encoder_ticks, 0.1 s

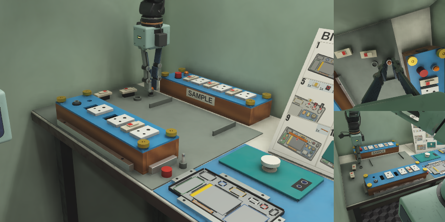R joints -33 66 -30 65 33 57 90, 636 197 842, 1 1 -100, 100 0 1, 17. Torso joints 392. Base. Camera -69 -619 1200, 64 67 -38, 73 -68 2
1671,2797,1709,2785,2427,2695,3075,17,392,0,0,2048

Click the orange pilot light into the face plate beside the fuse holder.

1660,2781,1694,2801,2436,2702,3068,10,392,0,0,2048
